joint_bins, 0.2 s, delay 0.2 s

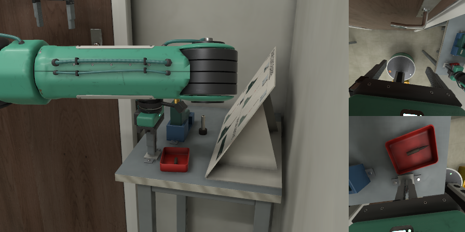R joints 98 76 -117 121 -98 73 -53, 450 -394 24, 0 0 -100, -99 -16 0, 8. L joints 114 14 -90 86 -67 97 -107, 555 -20 341, 0 0 -100, 0 -100 0, 110. Torso joints 557. Base. Camera -422 -826 529, 85 35 -38, 38 -92 -1

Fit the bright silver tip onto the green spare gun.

133 130 132 130 133 135 127 0 128 128 128 128 128 128 128 255 128 128 128 128
